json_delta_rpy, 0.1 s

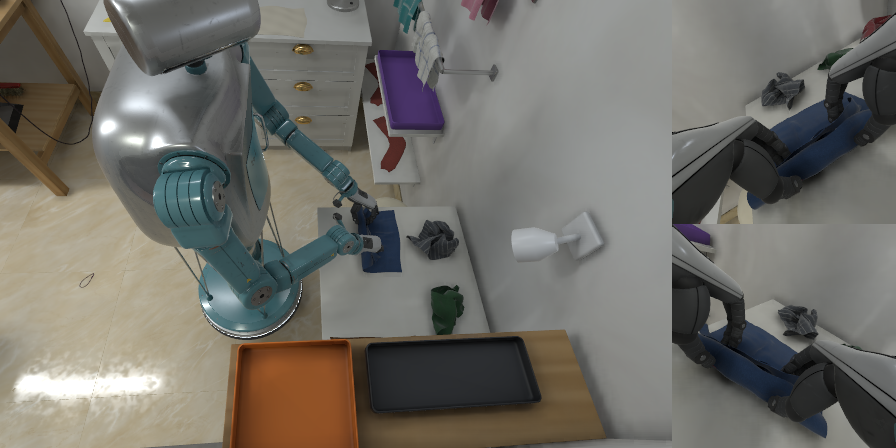R 453 -75 25, 1 26 -97, 100 -1 1, 21, tips 15 33 124, 21 66 125, 4 71 125. L 457 31 27, 1 -26 -97, -100 0 -1, 24, tips 16 -27 124, 21 -63 125, 4 -67 125. Base. Camera 239 -595 1079, 10 50 -86, 99 -7 8

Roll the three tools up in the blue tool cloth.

{"right": {"position": {"x": -1.4, "y": 0.1, "z": 1.7}, "rotation": {"roll": -0.2, "pitch": 2.1, "yaw": 0.0}, "grip": 0.04}, "left": {"position": {"x": -1.4, "y": -0.6, "z": 0.8}, "rotation": {"roll": -0.1, "pitch": 2.2, "yaw": 0.1}, "grip": 0.17}}
